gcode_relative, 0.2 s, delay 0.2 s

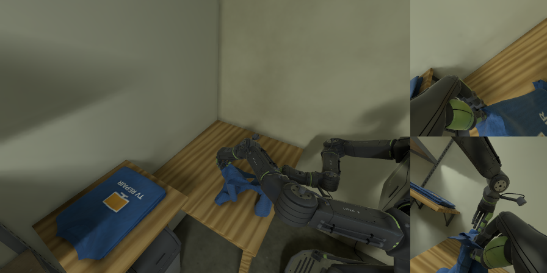R 454 157 1052, 62 40 -67, 64 23 73, 1, tips 14 37 125, 21 52 126, 4 54 126, -12 47 122, -28 49 109. L 680 196 1052, 10 -5 -99, -99 -9 -9, 0, tips 15 -40 125, 22 -52 126, 5 -50 125, -13 -47 121, -28 -49 109. Base. Camera 276 760 1745, 55 -58 -60, -74 -68 -2

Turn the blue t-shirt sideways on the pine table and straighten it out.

T1 G91 G1 X2.0 Y-9.9 Z28.0 A0.0 B0.1 C-0.8 S0.0
T2 G91 G1 X2.4 Y-10.7 Z27.8 A-0.7 B-1.0 C0.0 S0.0
